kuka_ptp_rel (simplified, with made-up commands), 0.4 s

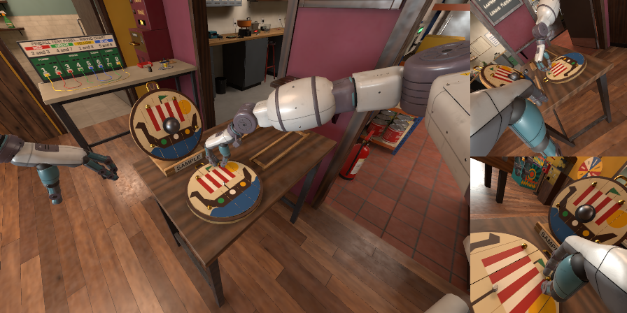R joints 129 50 -121 100 90 -30 3, 765 -186 864, -1 -1 -100, 69 72 -1, 12, tips 21 39 153, 30 72 154, 5 73 154. L joints -31 126 44 102 136 -40 -54, 707 238 971, 0 0 -100, -30 96 0, 119, tips 21 14 152, 30 -130 154, 6 -130 154. Torso joints 422. Base. Head -23 41. Camera 219 -33 1383, 70 -29 -65, -39 -92 0

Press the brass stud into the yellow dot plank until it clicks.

R: PTP_REL {A1 0.65, A2 0.37, A3 0.53, A4 0.41, A5 0.54, A6 -0.98, A7 -0.22}
R: GRIP(12.6)
R: SET_thumb({thumb_x -0.2, thumb_y 1.5, thumb_z 0.0})
R: SET_index({index_x 0.0, index_y 2.9, index_z -0.1})
R: SET_middle({middle_x 0.0, middle_y 2.9, middle_z 0.0})
